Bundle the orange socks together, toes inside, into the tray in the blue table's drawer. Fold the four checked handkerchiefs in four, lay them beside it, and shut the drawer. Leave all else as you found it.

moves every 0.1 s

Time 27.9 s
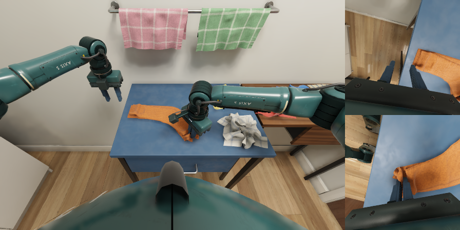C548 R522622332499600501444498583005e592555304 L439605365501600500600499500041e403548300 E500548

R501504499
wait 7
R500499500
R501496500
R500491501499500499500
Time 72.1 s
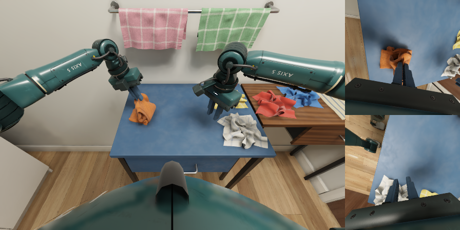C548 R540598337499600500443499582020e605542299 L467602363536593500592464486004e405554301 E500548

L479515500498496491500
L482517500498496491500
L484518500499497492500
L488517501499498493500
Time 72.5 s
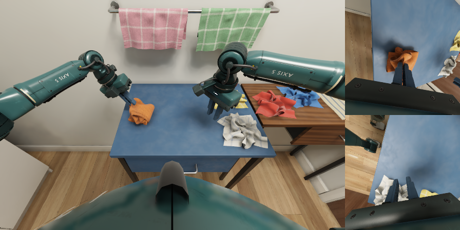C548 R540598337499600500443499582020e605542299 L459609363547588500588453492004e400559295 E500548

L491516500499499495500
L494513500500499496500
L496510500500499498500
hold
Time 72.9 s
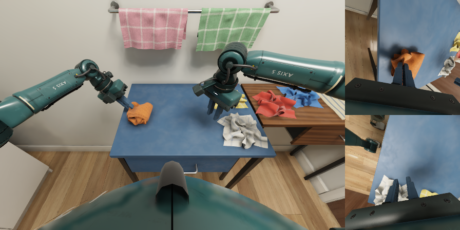C548 R540598337499600500443499582020e605542299 L456615363553585500585448494004e399562293 E500548

hold
hold
hold
L498499500500500499514
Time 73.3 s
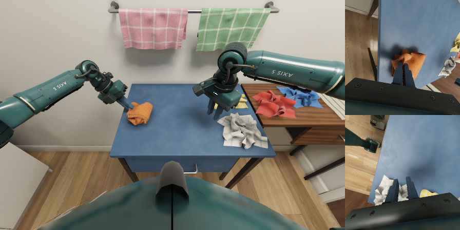C548 R540598337499600500443499582020e605542299 L456615363553585500585448494007e399562293 E500548

L496499500
L494498500
L495498500
hold
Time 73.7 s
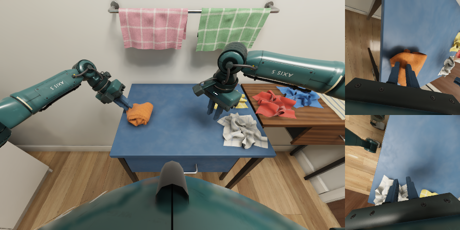C548 R540598337499600500443499582020e605542299 L454614363553585500584447494018e398562293 E500548

hold
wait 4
L497497500500501501540
L495493499501501503540
L493489499501501506540
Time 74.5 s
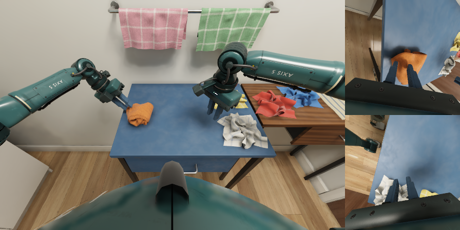C548 R540598337499600500443499582020e605542299 L453613363552586500585448493030e398561293 E500548

L494486499501502509540
L498484500501502512540
L504484499501502514540
L511486498500502516540
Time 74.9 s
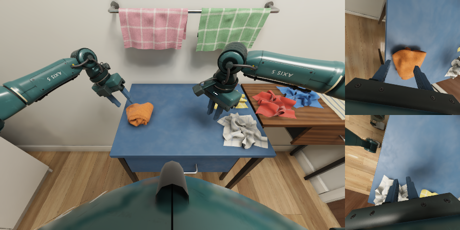C548 R540598337499600500443499582020e605542299 L452607362538593500592463490066e398556295 E500548

L515488498500502517540
L518492498501502517535
L519496499501501516500
L519501499500501514500
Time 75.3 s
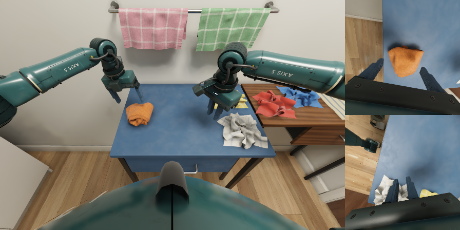C548 R540598337499600500443499582020e605542299 L459603362514599500598486487102e406551302 E500548

L518503499500501512500
L514503499500501509500
L510502499500501506500
L505502499
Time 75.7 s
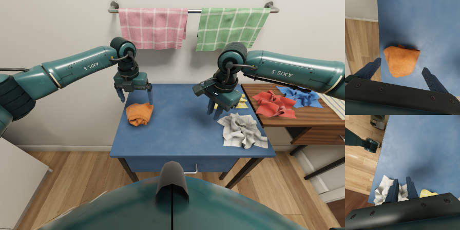C548 R539598337499600500443499582020e605542299 L465604361500600500599500486110e414549306 E500548

hold
hold
L499502498500498500500
L499505496500496500500
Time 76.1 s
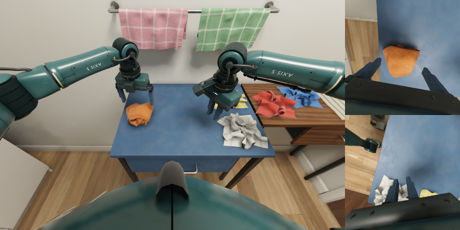C548 R539598337499600500443499582020e605542299 L466605361500600500599500487110e414549306 E500548

L498509494500495500500
L498513493500494499500
L498516493500494499500
L498519494500494500500
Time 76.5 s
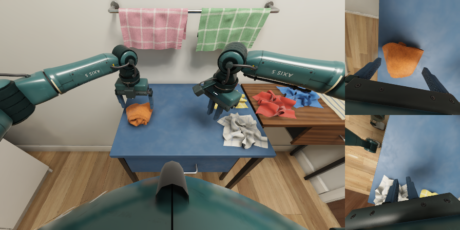C548 R540598337499600500443499582020e605542299 L465610358500600500600500495110e412552305 E500548

L500521496
L500521498500498500500
L500519499
L500517499
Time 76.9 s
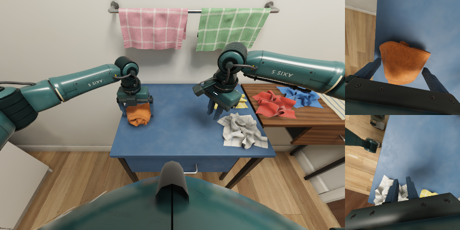C548 R540598337499600500443499582020e605542299 L465618357500600500600500499110e412556304 E500548

L501512500
L500509500
hold
hold
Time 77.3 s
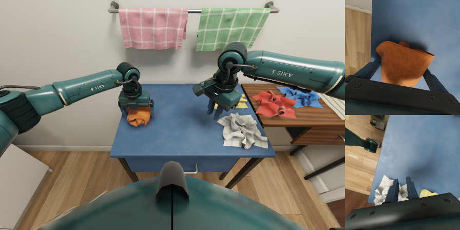C548 R540598337499600500443499582020e605542299 L465622357500600500600500498110e413557303 E500548

hold
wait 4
L500500500500500500460
L500500500500500500460
L500500500500500500490
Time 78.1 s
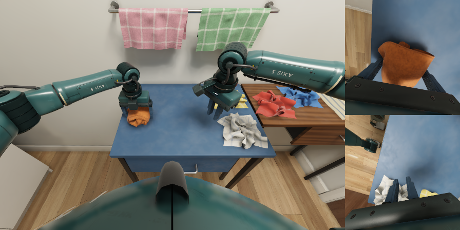C548 R540598337499600500443499582020e605542299 L465622357500600500600500498096e412557303 E500548

L500500500500500500490
L500500500500500500490
L500500500500500500490
L500500500500500500490
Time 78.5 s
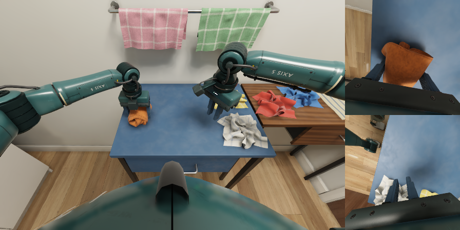C548 R540598337499600500443499582020e605542299 L465622357500600500600500498079e412557303 E500548

L500500500500500500490
L500500500500500500490
L500500500500500500490
L500501500500500500490
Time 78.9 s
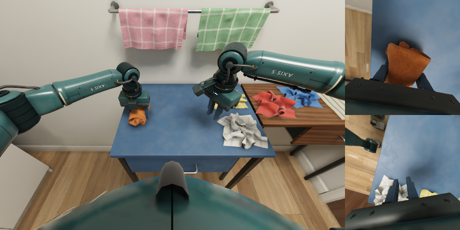C548 R540598337499600500443499582020e605542299 L465622357500600500600500498059e412557303 E500548

L500501500500500500490
L500501500500500500490
L500500500500500500490
L500500500500500500490
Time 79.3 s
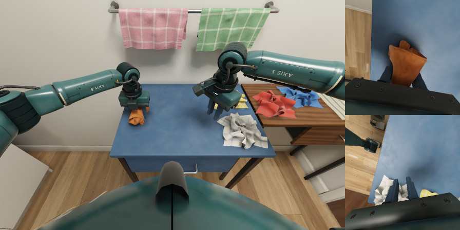C548 R540598337499600500443499582020e605542299 L465622357500600500600500498040e412557303 E500548

L500500500500500500490
hold
L500501500500500500497
hold
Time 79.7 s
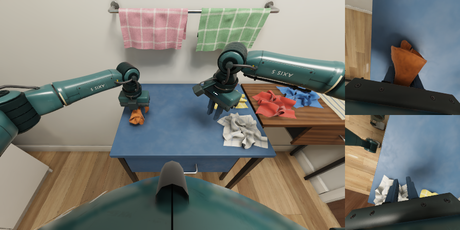C548 R540598337499600500443499582020e605542299 L465622357500600500600500498030e412557303 E500548

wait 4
L500500500
hold
hold
L500497500500500500492
L500493500
L500487500
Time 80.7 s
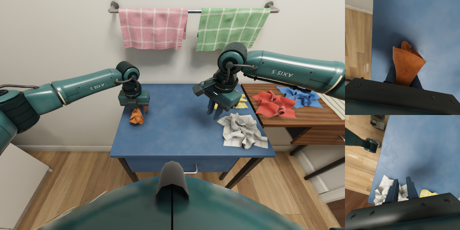C548 R540598337499600500443499582020e605542299 L465621357500600500600500498025e412557303 E500548

L499482500500500500490
L498478500
L498477500499500500503
L499485500
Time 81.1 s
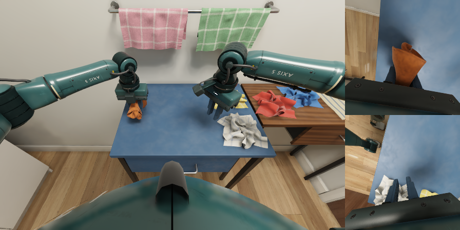C548 R540598337499600500443499582020e605542299 L464612357500600500600500498027e411553304 E500548

L499495500500500501500
hold
hold
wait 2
B498500500
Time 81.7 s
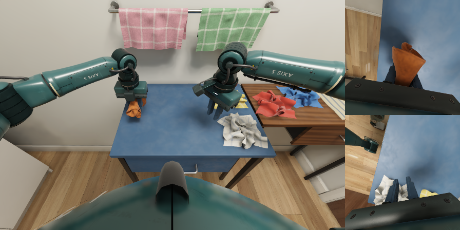C548 R540598337499600500443499582020e605542299 L464611357500600500600500498027e411552304 E500548

B490500500
B479499500
B466499500
B455498500
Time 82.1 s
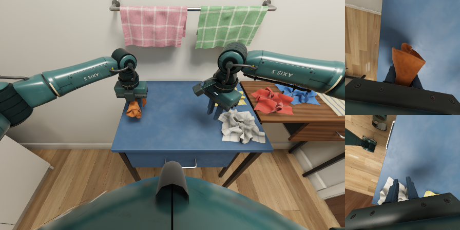C548 R540598336499600500443499582020e605542298 L464611356500600500600500498027e411552304 E500548

B447498500
B440498501
B434498501
B432498501
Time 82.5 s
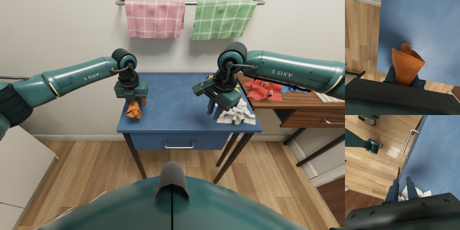C548 R540598336499600500443499582020e605542299 L464611356500600500600500498027e411552304 E500548

B433498500
B435498500
B439498500
B444498500
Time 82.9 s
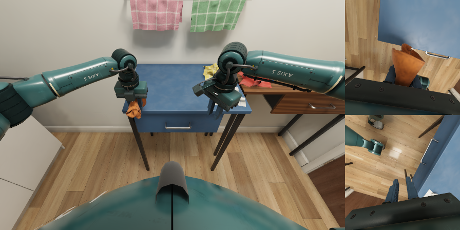C548 R539598337499600501443499582020e605542299 L464611357500600500600500498027e411552304 E500548

B452498500
B463499500
B474499501
B486500500
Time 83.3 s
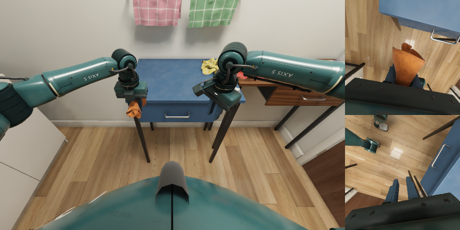C548 R540598337499600501443499582020e605542299 L464611357500600500600500498027e411552304 E500548

hold
hold
hold
hold
